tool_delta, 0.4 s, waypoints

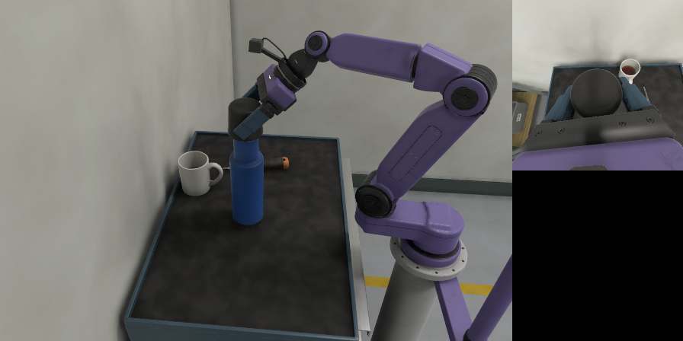R -33 469 750, -71 71 -5, -8 0 100, 77. Camera 759, 0 63 78, 100 1 0

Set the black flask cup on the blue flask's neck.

R493500505500500500496
